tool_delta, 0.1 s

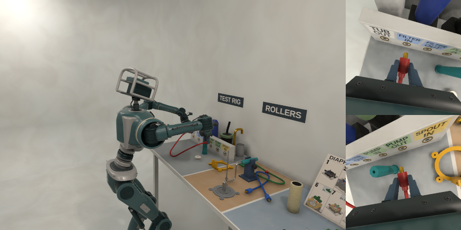R 268 579 1604, 21 92 33, 44 21 -87, 25. L 162 583 1862, 42 88 22, 46 0 -89, 25. Base. Camera 718, 0 23 97, 100 -1 0

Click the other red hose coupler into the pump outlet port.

R504504540500500500476 L498499541500500501476 B500500500
